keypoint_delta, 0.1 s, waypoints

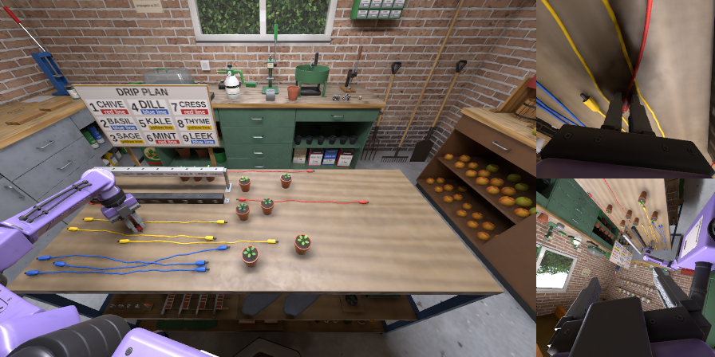R 422 46 73, -65 51 56, -37 44 -82, 94. L -498 592 384, 20 97 -16, 61 0 79, 16. Base. Head 15 42. Camera 607, 0 67 74, 100 0 0

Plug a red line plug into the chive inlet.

R499501501 L500501500490501487509501512 B500500500 E498500
